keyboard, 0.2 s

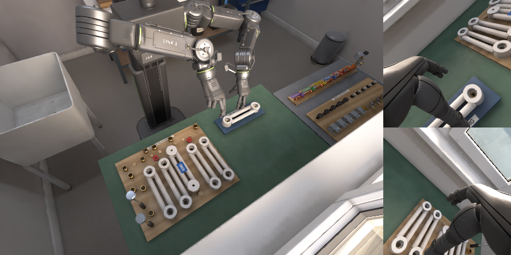R 97 532 444, 0 100 0, 54 0 -84, 81, tips 13 -11 103, 20 89 104, 5 90 105, -9 33 56, -18 33 50. L 228 687 608, -18 98 2, -33 -8 94, 81, tips 13 11 103, 20 -89 104, 5 -90 105, -9 -33 56, -18 -32 50. Base. Camera 1642, 2 84 54, 100 -2 0

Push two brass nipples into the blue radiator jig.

L> a63 f19 s26 k1 e8 l3
